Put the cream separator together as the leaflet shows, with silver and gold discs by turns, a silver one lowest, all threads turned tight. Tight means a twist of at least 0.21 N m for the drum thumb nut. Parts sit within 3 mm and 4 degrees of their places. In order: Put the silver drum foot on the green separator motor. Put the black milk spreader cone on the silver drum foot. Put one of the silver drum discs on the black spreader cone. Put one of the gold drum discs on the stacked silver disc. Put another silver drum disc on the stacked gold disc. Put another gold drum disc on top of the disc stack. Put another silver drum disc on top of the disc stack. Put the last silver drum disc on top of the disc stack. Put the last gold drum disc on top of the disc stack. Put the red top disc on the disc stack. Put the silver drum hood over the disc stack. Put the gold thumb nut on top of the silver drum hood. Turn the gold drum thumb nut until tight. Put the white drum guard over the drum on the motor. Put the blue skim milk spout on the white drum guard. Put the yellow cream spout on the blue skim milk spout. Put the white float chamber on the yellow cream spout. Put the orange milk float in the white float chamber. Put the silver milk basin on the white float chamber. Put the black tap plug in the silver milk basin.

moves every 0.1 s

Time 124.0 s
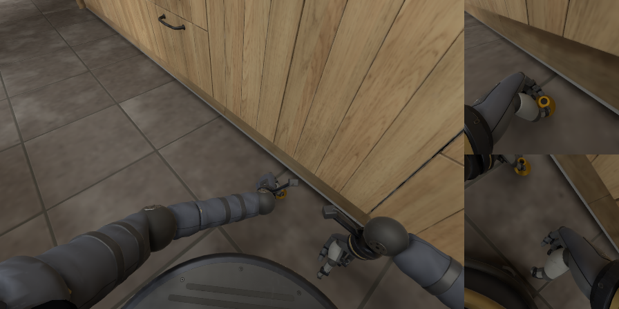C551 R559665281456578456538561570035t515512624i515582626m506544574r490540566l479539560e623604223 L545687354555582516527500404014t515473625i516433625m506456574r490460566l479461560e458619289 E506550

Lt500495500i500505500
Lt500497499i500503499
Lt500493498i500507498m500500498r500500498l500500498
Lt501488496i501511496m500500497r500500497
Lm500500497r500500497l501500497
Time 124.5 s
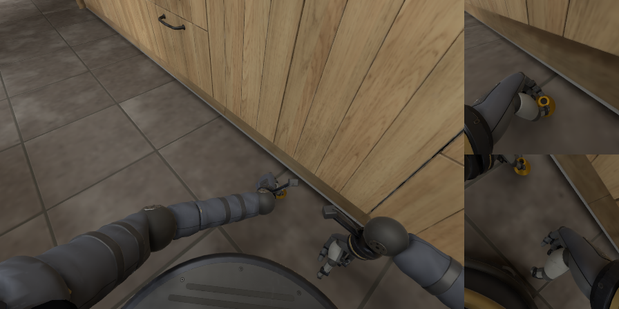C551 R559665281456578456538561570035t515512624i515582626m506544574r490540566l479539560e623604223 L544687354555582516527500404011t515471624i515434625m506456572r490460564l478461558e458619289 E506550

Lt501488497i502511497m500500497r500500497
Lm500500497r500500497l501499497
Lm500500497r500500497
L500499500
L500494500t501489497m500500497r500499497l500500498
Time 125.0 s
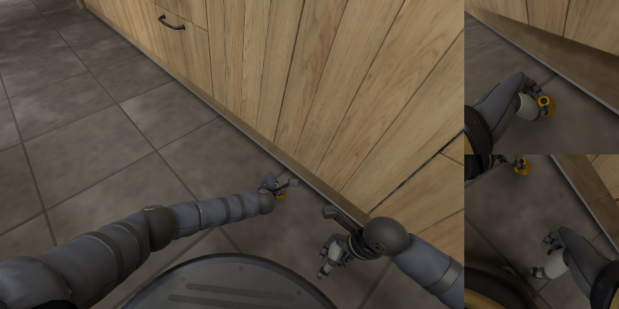C551 R559665281456578456538561570035t515512624i515582626m506544574r490540566l479539560e623604223 L545687354555582516527500404010t515470624i516434625m506456568r490460560l479460554e458619289 E506550

L498487500
L493477500500501500500
L488468499500502500500t502489497m500500497r500499498l500499498e471493512
L480461499500504500500
L473458498500507500500
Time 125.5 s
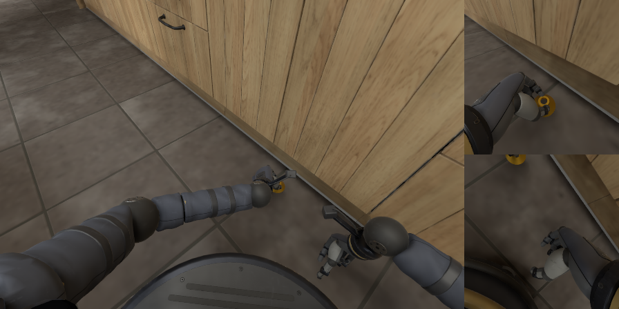C551 R559665281456578456538561570035t515512624i515582626m506544574r490540566l479539560e623604223 L539673353555582515525501403010t515470624i516434625m506456564r490458557l478459552e445616293 E506550

L468458497499509500500m500499499r500499499l500499499
L467458497499510500500e450477513
L467459497500511500500e451472512
L466460496500511499500e452470509
L466461495500511499500
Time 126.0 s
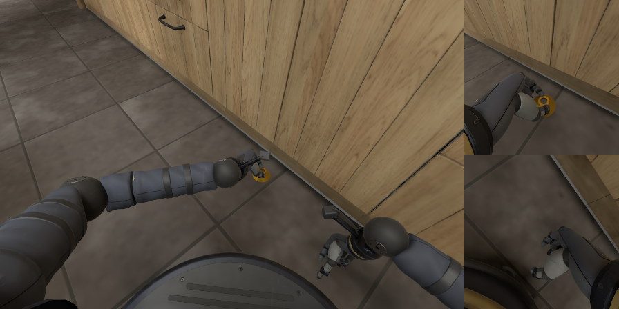C551 R559665281456578456538561570035t515512624i515582626m506544574r490540566l479539560e623604223 L522651351557582505507501400011t515470624i516434625m506455562r490458556l478458551e419604299 E506550

L466461495499511500500
L466460495499512500500
L466459494500512500500
L467459493500511500500e461460494
L468460492499511500500e464458492
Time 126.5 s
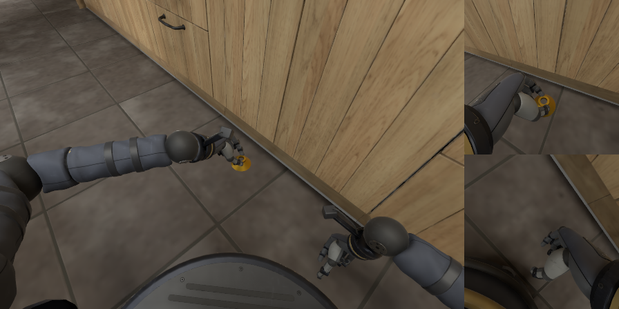C551 R559665281456578456538561570035t515512624i515582626m506544574r490540566l479539560e623604223 L504630347557582493487500401011t515470624i516434625m506455563r490458556l478458551e397586298 E506550

L468459492499510500500e467461488
L469460492500510500500e469465484
L472462491500509499500e475471483
L476467492499507499500e480477484
L483476494499504500500e486483488
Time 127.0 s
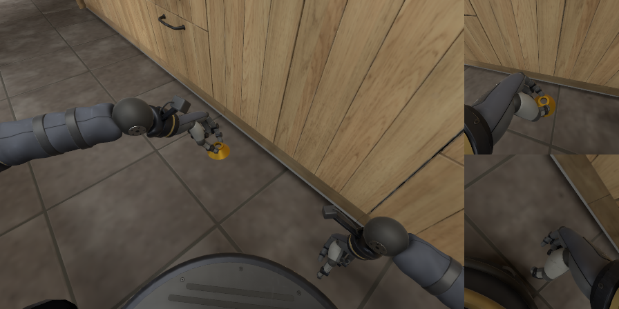C551 R559665281456578456538561570035t515512624i515582626m506544574r490540566l479539560e623604223 L488610342555582483471500404011t515470624i516434625m506455562r490458556l478458551e382569290 E506550

L490485496500503500500
L495493498
hold
hold
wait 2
L500501500
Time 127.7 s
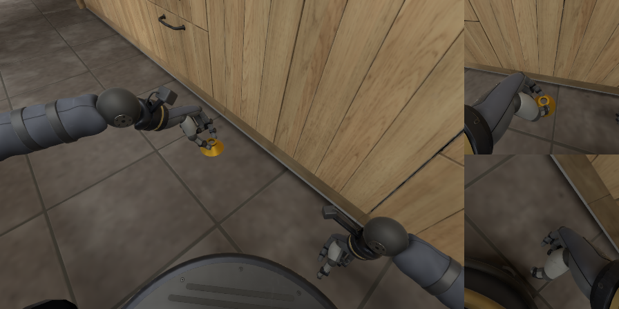C551 R559665281456578456538561570035t515512624i515582626m506544574r490540566l479539560e623604223 L485606341555582482468500405011t515470624i516434625m506455563r490458556l478458551e380566287 E506550

L500501501
L500501501
hold
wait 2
R500499500 L500499500
R500496500 L500496500
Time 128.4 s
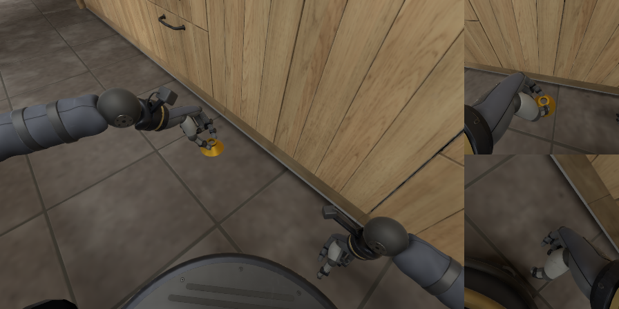C551 R559665281456578456538561570035t515512624i515582626m506544574r490540566l479539560e623604223 L485606341555582482468500405011t515470624i516434625m506455563r490458556l478458551e380566288 E506550

R500492500e500492500 L500492500e500492500
R500488500e500487500 L500489500e500486500
R500486500e500484500 L500485500e500483500
R500483500e500482500 L500482500e500482500
R500478500e500479500 L500477500e500479500
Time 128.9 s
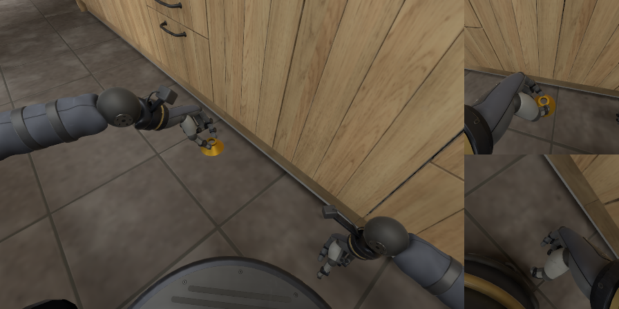C551 R559665281456578456538561570035t515512624i515582626m506544574r490540566l479539560e623605223 L485606341555582482468500405011t515470624i516434625m506455562r490458556l478458551e380567288 E506550

R500475500e501477500 L500475500e500478500
R500474500e501477501 L500474500e500477500
R500475500e501478501 L500476499e500477500
R500478500e500479500 L499479500e500479500
R500480500e500479500 L500480500e500480500
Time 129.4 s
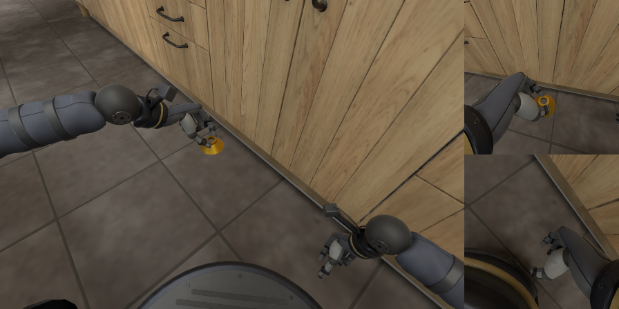C551 R559663281456578456538561570035t515512624i515582626m506544574r490540566l479539560e624605223 L485604341555582482468500405011t515470624i516434625m506455563r490458556l478458551e380567288 E506550

R500480500e500479500 L500479500e500479500
R500479500e500479500 L500479500e500479500
R500480500e500479499 L500480500e500479500
R500479500e500479499 L500479500e500479500
R500478499e500479500 L500478500e500479500
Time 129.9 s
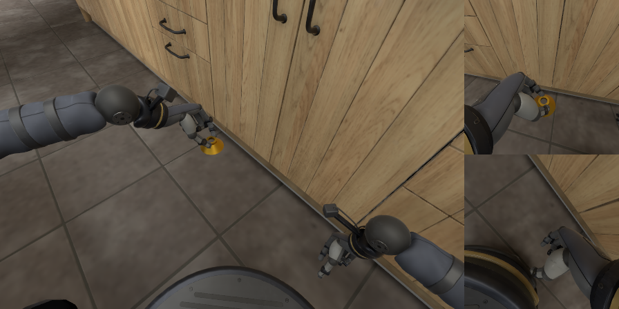C551 R559663281456578456538561570035t515512624i515582626m506544574r490540566l479539560e624605223 L485604341555582482468500405011t515470624i516434625m506455562r490458556l478458551e380567288 E506550

R500479500e500479500 L500478500e500479500
R500480500e500479500 L500480500e500479500
R500479500e500479500 L500479500e500479500
R500479500e500479500 L500479500e500479500
R500478500e500479500 L500478500e500479500
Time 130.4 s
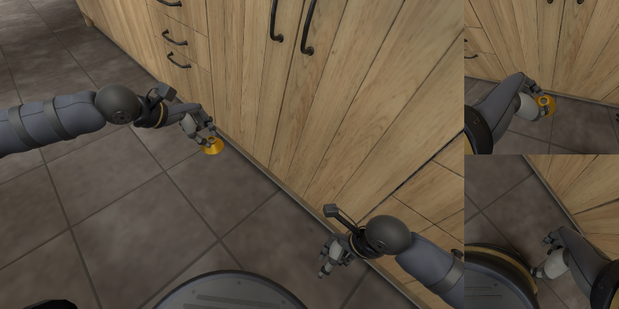C551 R559663281456578456538561570035t515512624i515582626m506544574r490540566l479539560e624605223 L485604341555582482468500405011t515470624i516434625m506455562r490458556l478458551e380567288 E506550

R500479500e500479500 L500479500e500479500
R500480500e500479500 L500480500e500479500
R500480500e500479500 L500479500e500479500
R500480500e500480500 L500480500e500479500
R500479500e500480500 L500480499e500480500
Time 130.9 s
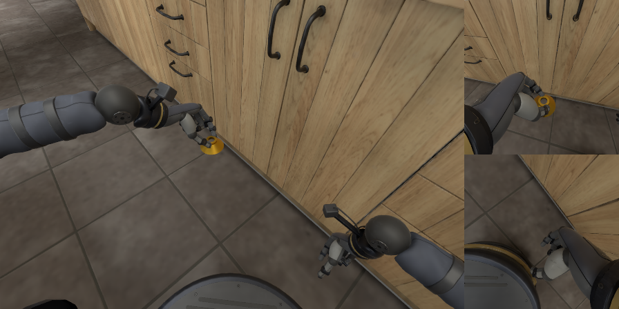C551 R559663281456578456538561570035t515512624i515582626m506544574r490540566l479539560e624605223 L485604341555582482468500405011t515470624i516434625m506455563r490458556l478458551e380566288 E506550

R500480500e500480500 L500480500e500480500
R500480500e500480500 L500480500e500480500
R500480500e500480500 L500480500e500480500
R500480500e500480500 L500480500e500480500
R500480500e500480500 L500479500e500480500
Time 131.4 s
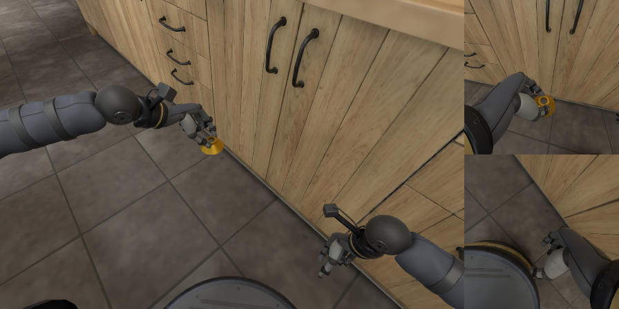C551 R559663281456578456538561570035t515512624i515582626m506544574r490540566l479539560e624605223 L485604341555582482468500405011t515470624i516434625m506455562r490458556l478458551e380566288 E506550

R500480500e500480500 L500479500e500480500
R500480500e500480500 L500480500e500480500
R500480500e500480500 L500481499e500480500
R500480500e500480500 L500481500e500480500
R500481500e500480499 L500480500e500480500
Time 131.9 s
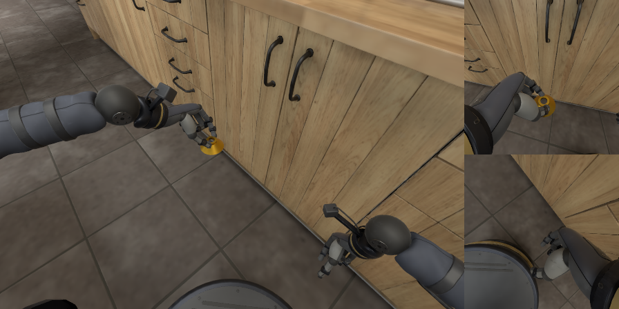C551 R559663281456578456538561570035t515512624i515582626m506544574r490540566l479539560e624605223 L485604341555582482468500405011t515470624i516434625m506455562r490458556l478458551e380566288 E506550

R500483500e499481499 L500482500e500481500
R500487499e498483499 L500486500e500483500
R500490499e499487499 L500491500e500488500
R500494500e500493500 L500494500
hold
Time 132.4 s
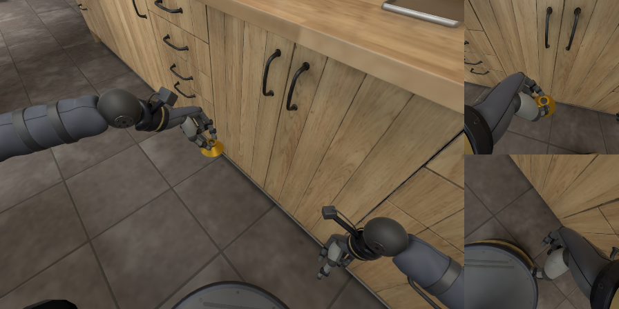C551 R559665281456578456538561570035t515512624i515582626m506544574r490540566l479539560e623604223 L485606341555582482468500405011t515470624i516434625m506455562r490458556l478458551e380566288 E506550

hold
hold
R500497500 L500498500
R500494500e500495500 L500495500e500495500
R500491500e500491500 L500491500e500490500
R500488500e500487500 L500487500e500487500
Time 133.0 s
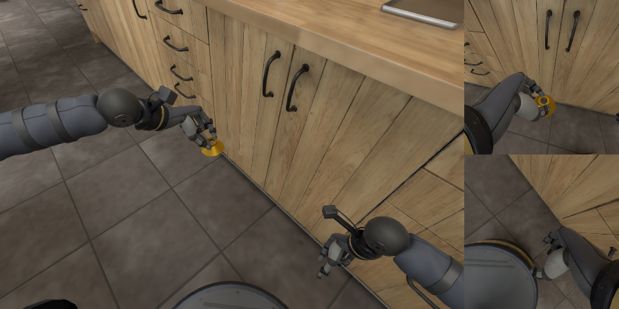C551 R559665281456578456538561570035t515512624i515582626m506544574r490540566l479539560e623604223 L485606341555582482468500405011t515470624i516434625m506455562r490458556l478458551e380566288 E506550

R500484500e500484500 L500484500e500484500
R500480500e500481500 L500480500e500481500
R500477500e500479500 L500476499e500479500
R500474500e501477501 L500473499t503489497r499499500e500477500
R500475500e501477501 L500475500e500477500
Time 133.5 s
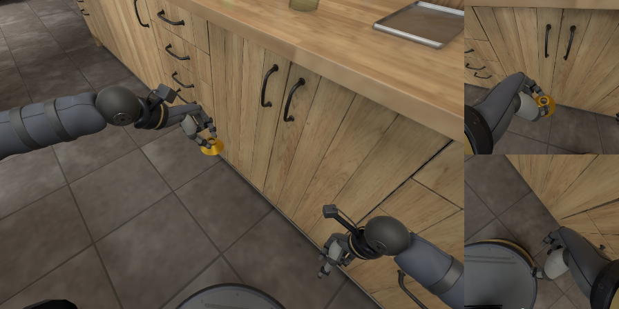C551 R559664281456578456538561570035t515512624i515582626m506544574r490540566l479539560e624604223 L485605341555582482468500405011t516470624i516434625m506455562r490457556l478458551e380566288 E506550

R500477500e501478500 L500477500e500478500
R500479500e500479500 L500479500e500479500
R500479500e500479500 L500479500e500479500
R500479499e500479500 L500479500e500479500
R500480499e500480500 L500480500t500489497e500480500
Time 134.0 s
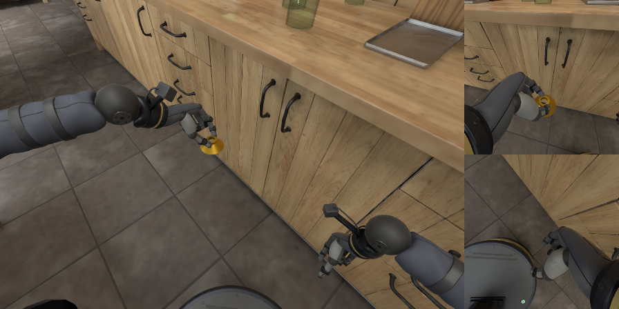C551 R559663281456578456538561570035t515512624i515582626m506544574r490540566l479539560e624604223 L485604341555582482468500405011t517470624i516434625m506455563r490457556l478458551e380565288 E506550

R500481500e500481500 L500481500e500481500
R500481500e499481500 L500482500e500481500
R500479500e500480500 L500480500e500479500
R500479500e500480500 L500479500e500479500
R500480500e500480500 L500479500e500480500
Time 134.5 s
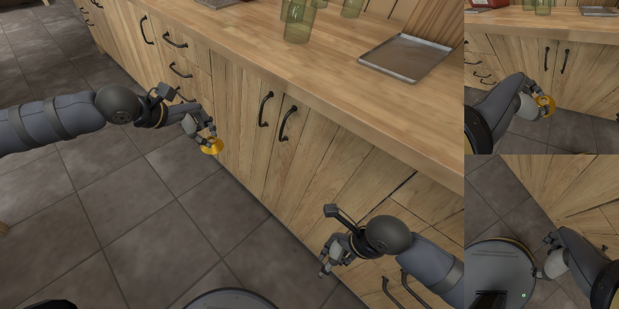C551 R559663281456578456538561570035t515512624i515582626m506544574r490540566l479539560e624604223 L485604341555582482468500405011t516470624i516434625m506455563r490457556l478458551e380565288 E506550

R500481500e500480500 L500480500e500481500
R500481500e500480500 L500481500e500481500
R500480500e500480500 L500481500e500480500
R500479500e500480500 L500479500e500479500
R500479500e500480500 L500479500e500480500
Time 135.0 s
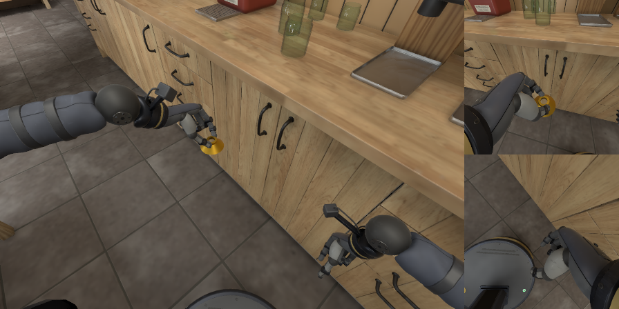C551 R559663281456578456538561570035t515512624i515582626m506544574r490540566l479539560e624604223 L485604341555582482468500405011t516470624i516434625m506455562r490457556l478458551e380565288 E506550

R500480500e500480500 L500480499e500480500
R500480500e500480500 L500480499e500480500
R500481500e500480500 L499480500e500480500
R500480500e500480500 L499480500e500480500
R500480500e500480500 L500480500e500480500
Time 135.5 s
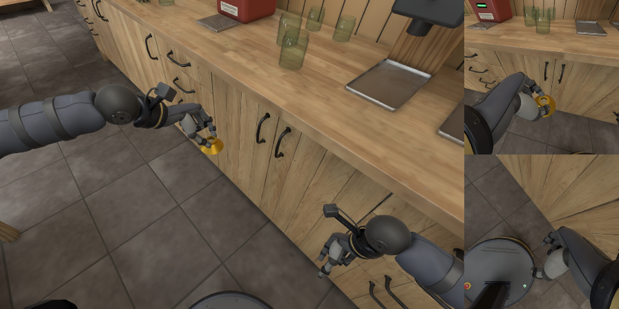C551 R559663281456578456538561570035t515512624i515582626m506544574r490540566l479539560e624604223 L485604341555582482468500405011t516470624i516434625m506455562r490457556l478458551e380565287 E506550

R500480500e500480500 L500480500e501480501
R500481500e500480500 L500480500e500480501
R500480500e500480500 L500480500e500480500
R500480500e500480500 L500480500e500480500
R500480499e500480500 L500480500e500480500
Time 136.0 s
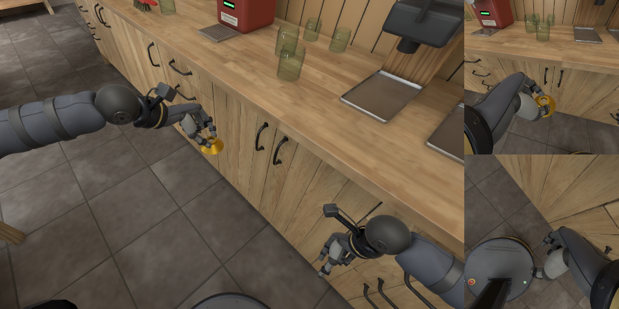C551 R559663281456578456538561570035t515512624i515582626m506544574r490540566l479539560e624604223 L485604341555582482468500405011t516470624i516434625m506455563r490457556l478458551e380565288 E506550

R500480499e500480500 L500480500e500481500
R500481500e500480500 L500481500e500481500
R500483500e499481500 L500483500e500481500
R500486500e498483499 L500486500e500482500
R500490500e498488499 L500490500e500487500
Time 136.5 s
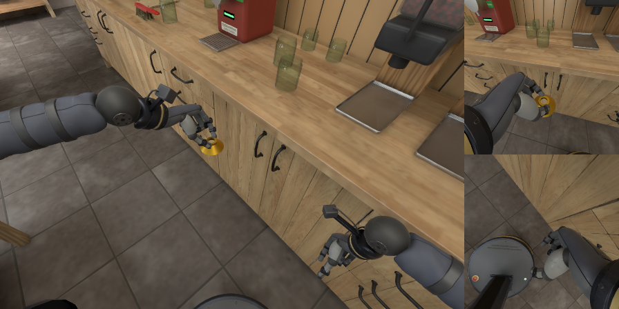C551 R559665281456578456538561570035t515512624i515582626m506544574r490540566l479539560e623604223 L485606341555582482468500405011t516470624i516434625m506455562r490457556l478458551e380566288 E506550

R500494500e499493500 L500494500
hold
L500499500
hold
hold
B499500502
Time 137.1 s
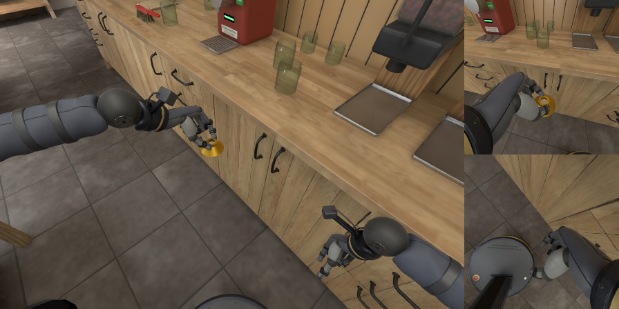C551 R559665281456578456538561570035t515512624i515582626m506544574r490540566l479539560e623604223 L485606341555582482468500405011t516470624i516434625m506455562r490457556l478458551e380566287 E506550

B493500509
B485500522
R499499499 B475499535
R498498498 L498497496 B467499547
L498498497500499500500t500490497i501512497 B460498556
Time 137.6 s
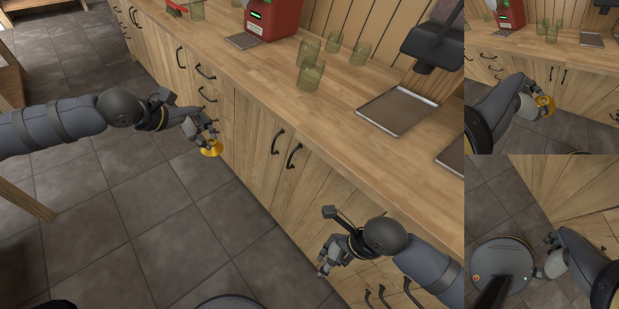C551 R559665281456578456538561570035t515512624i515582626m506544574r490540566l479539560e624604222 L485606341555582482468500405011t516470624i516434625m506455563r490457556l478458551e382566292 E506550

L499499498 B454497564
R500500500 B449497571
B446496573
L500498498 B444496577
B444496576
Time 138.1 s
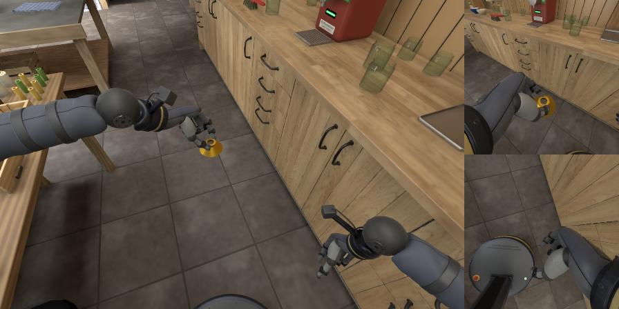C551 R559665281456578456538561570035t515512624i515582626m506544574r490540566l479539560e624605222 L485606341555582482469500405011t515471624i515435625m506455562r490457556l478458551e382566294 E506550

B446496573
B450496570
B454497563
B460498553
B467498544
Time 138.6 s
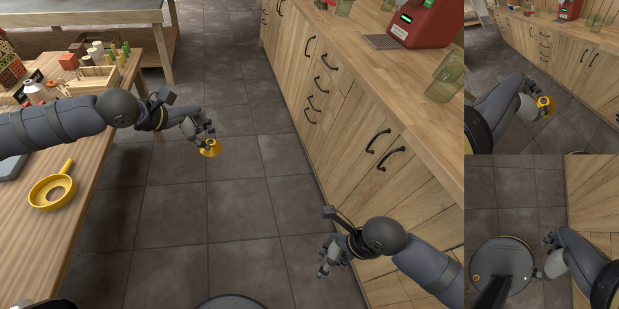C551 R559665282456578456538561570035t515512624i515582626m506544574r490540566l479539560e624605223 L485606341555582482469500405011t515471624i515435625m506455562r490457556l478458551e381566292 E506550

B475499535
R501500501 L502501502 B484499521
B494499509
R502501501 B500499507
B504499513
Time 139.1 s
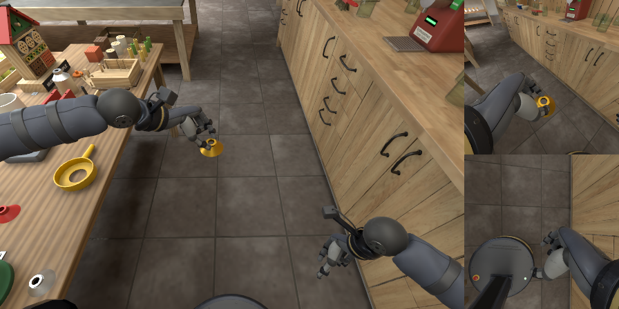C551 R559665281456578456538561570035t515512624i515582626m506544574r490540566l479539560e623604222 L485606341555582482469500405011t515471624i515435625m506455562r490457556l478458551e380566288 E506550

L500500501500501500500 B507499524
R498499500 B510500534
L498500500500500500500 B512500544
B514500551
B516500558
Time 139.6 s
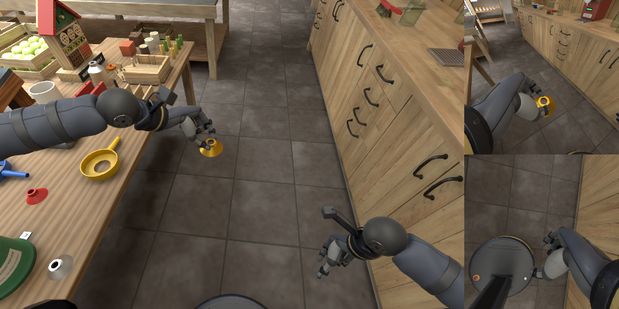C551 R559665281456578456538561570035t515512624i515582626m506544574r490540566l479539560e623605220 L485606341554582482469500405011t515471624i515435625m506455562r490457556l478458551e381566289 E506550

B518500565
L499500500 B520501572
B522501578
R499500501 B523501582
B523502585
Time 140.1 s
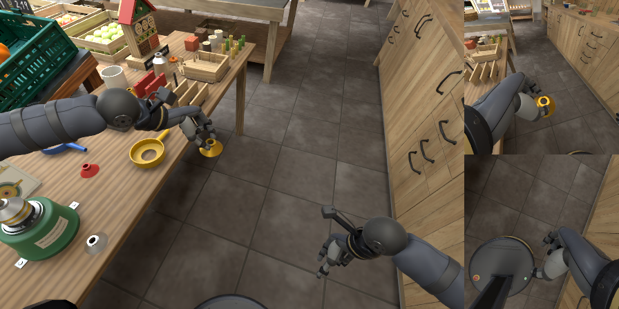C551 R559665281456578456538561570035t515512624i515582626m506544574r490540566l479539560e623605218 L485606341554582482469500405011t515471624i515435625m506455562r490457556l478458551e382566289 E506550

B524502588
B524502587
L499500500 B524502585
B524502584
B523502581
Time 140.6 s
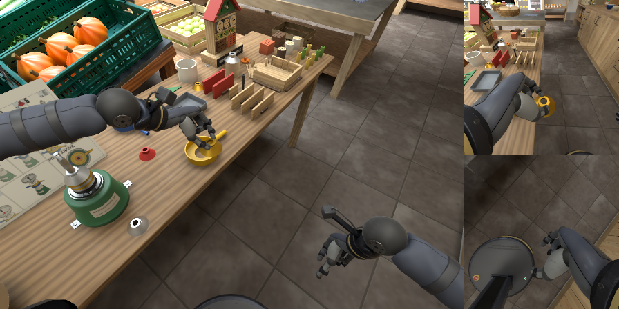C551 R559665281456578456538561570035t515512624i515582626m506544574r490540566l479539560e623605218 L484606341554582482469500405011t515471624i515435625m506455562r490457556l478458551e381566289 E506550

B521502576
B520502570
L500499499 B518502563
B516501555
B514501546
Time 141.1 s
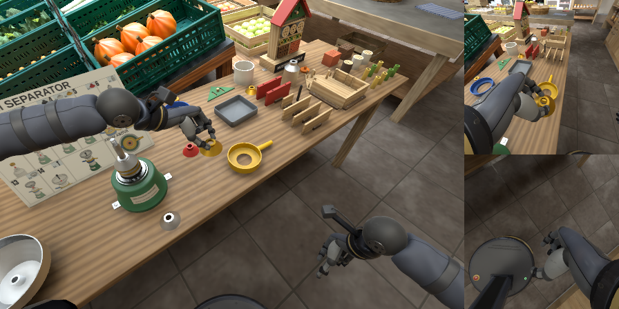C551 R559665281456578455538561570035t515512624i515582626m506544574r490540566l479539560e623605220 L485606341555582482469500405011t515471624i515435625m506455562r490457556l478458551e381566288 E506550

L501499499 B512501538
R501500499 B509501530
B506501519
L501499499 B503501509
R501499499 L502499499
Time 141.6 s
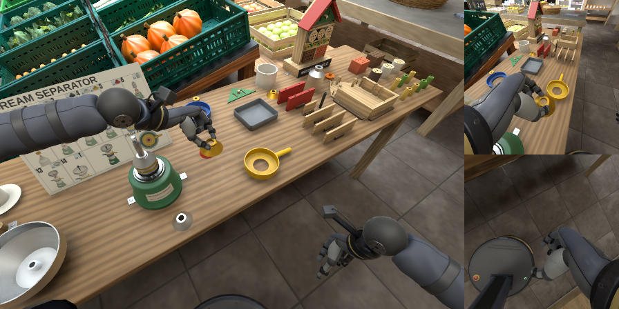C551 R559665281456578455538561570035t515512624i515582626m506544574r490540566l479539560e623605223 L485606341555582482469500405011t515471624i515435625m506455562r490457556l478458551e380566287 E506550

hold
hold
hold
L499499500 B500500500
R497498501 L495496499
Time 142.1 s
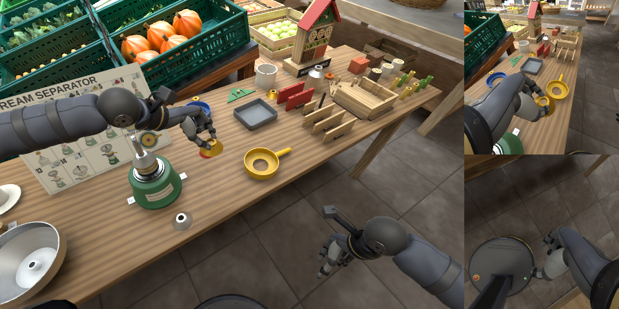C551 R559665281456578456538561570035t515512624i515582626m506544574r490540566l479539560e623604223 L485606341554582482469500405011t515471624i515435625m506455562r490457556l478458551e380566287 E506550

R492496503501499500500 L490492498
R480491508504496500500 L479486497
R469487513506494501500 L468481496
R460484517508492501500 L459479496501500500500
R455483518509490502500 L455477497
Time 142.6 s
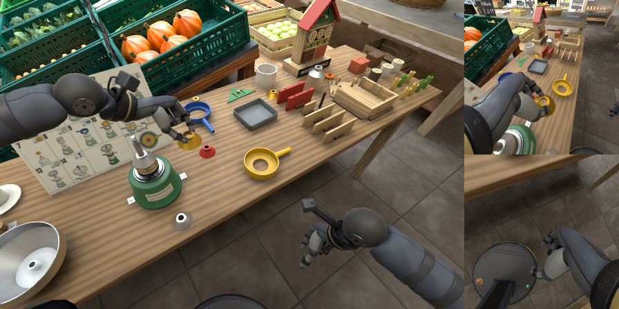C551 R545659288460582459529554579035t515512624i515582626m506544574r490540566l479539560e617612230 L469597339554582483469501405011t515471624i515435625m506455562r490457556l478458551e372562277 E506550

R454483518510489503500 L453478498
R454483518511488503500 L452481498
R454483518512488504500 L451484499501500500500
R454484517511488505500 L451487500
R454485516511487506500 L459494500
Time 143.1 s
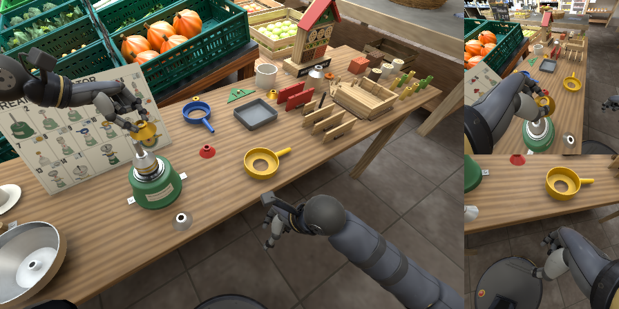C551 R520650297462586467507538592035t515512624i515582626m506544574r490540566l479539560e602623244 L443588338555582484469502405011t515471624i515435625m506455562r490457556l478458551e365558259 E506550

R454485516511487506500 L470501500
R455486515510488507500 L484506500
R455486514510488508500 L494506501
R454487513510488508500e476503521 L500504500
R452487513509488508500 L501502500
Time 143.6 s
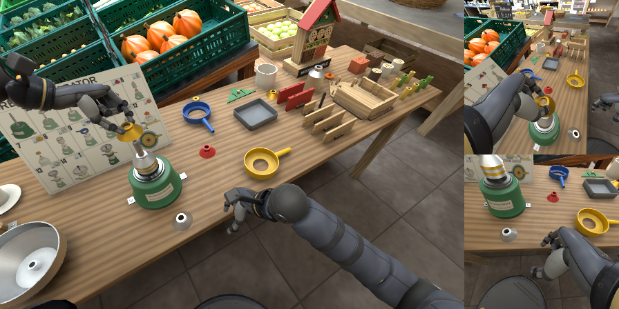C551 R494643305457587474480519596035t515512624i515582626m506544574r490540566l479539560e587627256 L437590338554582484469502405011t515471624i515435625m506455562r490457556l478458551e363557254 E506550

R451489512508488509500
R451491510508489509500
R451493509507490509500
R452496508506491508500
R462502505504493506500
